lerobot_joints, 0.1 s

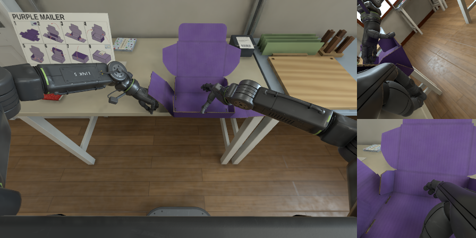R joints 58 50 -75 108 45 -43 89, 543 -88 895, 0 65 -76, 99 -12 -10, 81, tips 12 -31 89, 18 109 90, 3 110 90, -11 111 87, -26 104 72. L joints 89 37 -116 81 -42 47 100, 520 116 854, 0 -4 -100, 11 99 -4, 0, tips 11 -38 102, 19 -42 106, 3 -42 105, -10 -42 103, -23 -44 92. Torso joints 714. Base. Head 0 55. Camera 126 0 1372, 56 0 -83, 0 -100 0
{"right_j1.pos": 57.6, "right_j2.pos": 49.7, "right_j3.pos": -75.0, "right_j4.pos": 108.4, "right_j5.pos": 45.4, "right_j6.pos": -42.6, "right_j7.pos": 89.4, "right_grip.pos": 100, "right_thumb_x.pos": 12.5, "right_thumb_y.pos": -31.3, "right_thumb_z.pos": 88.7, "right_index_x.pos": 17.8, "right_index_y.pos": 109.5, "right_index_z.pos": 89.7, "right_middle_x.pos": 3.2, "right_middle_y.pos": 110.5, "right_middle_z.pos": 90.4, "right_ring_x.pos": -10.8, "right_ring_y.pos": 110.8, "right_ring_z.pos": 87.3, "right_little_x.pos": -25.5, "right_little_y.pos": 103.6, "right_little_z.pos": 71.8, "left_j1.pos": 88.9, "left_j2.pos": 37.4, "left_j3.pos": -115.8, "left_j4.pos": 80.9, "left_j5.pos": -42.2, "left_j6.pos": 47.0, "left_j7.pos": 99.9, "left_grip.pos": 0, "left_thumb_x.pos": 11.1, "left_thumb_y.pos": -38.3, "left_thumb_z.pos": 102.3, "left_index_x.pos": 19.3, "left_index_y.pos": -42.0, "left_index_z.pos": 105.5, "left_middle_x.pos": 2.5, "left_middle_y.pos": -41.8, "left_middle_z.pos": 104.9, "left_ring_x.pos": -10.2, "left_ring_y.pos": -42.1, "left_ring_z.pos": 102.6, "left_little_x.pos": -23.1, "left_little_y.pos": -43.6, "left_little_z.pos": 91.7, "t1.pos": 713.6, "forward.pos": 0.0, "left.pos": 0.0, "turn_left.pos": 0.0, "pan.pos": 0.2, "tilt.pos": 55.5}

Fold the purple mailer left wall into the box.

{"right_j1.pos": 64.4, "right_j2.pos": 48.2, "right_j3.pos": -76.0, "right_j4.pos": 108.2, "right_j5.pos": 53.0, "right_j6.pos": -46.3, "right_j7.pos": 79.0, "right_grip.pos": 100, "right_thumb_x.pos": 12.4, "right_thumb_y.pos": -22.8, "right_thumb_z.pos": 95.7, "right_index_x.pos": 17.8, "right_index_y.pos": 101.4, "right_index_z.pos": 96.7, "right_middle_x.pos": 3.2, "right_middle_y.pos": 102.4, "right_middle_z.pos": 97.5, "right_ring_x.pos": -10.8, "right_ring_y.pos": 102.8, "right_ring_z.pos": 94.4, "right_little_x.pos": -23.5, "right_little_y.pos": 96.1, "right_little_z.pos": 79.8, "left_j1.pos": 89.6, "left_j2.pos": 37.0, "left_j3.pos": -116.6, "left_j4.pos": 81.1, "left_j5.pos": -43.0, "left_j6.pos": 46.9, "left_j7.pos": 101.1, "left_grip.pos": 0, "left_thumb_x.pos": 11.2, "left_thumb_y.pos": -39.7, "left_thumb_z.pos": 102.5, "left_index_x.pos": 18.2, "left_index_y.pos": -41.1, "left_index_z.pos": 104.8, "left_middle_x.pos": 2.7, "left_middle_y.pos": -41.0, "left_middle_z.pos": 104.5, "left_ring_x.pos": -10.2, "left_ring_y.pos": -42.0, "left_ring_z.pos": 102.6, "left_little_x.pos": -23.2, "left_little_y.pos": -43.5, "left_little_z.pos": 91.7, "t1.pos": 713.6, "forward.pos": 0.0, "left.pos": 0.0, "turn_left.pos": 0.0, "pan.pos": 0.2, "tilt.pos": 55.5}
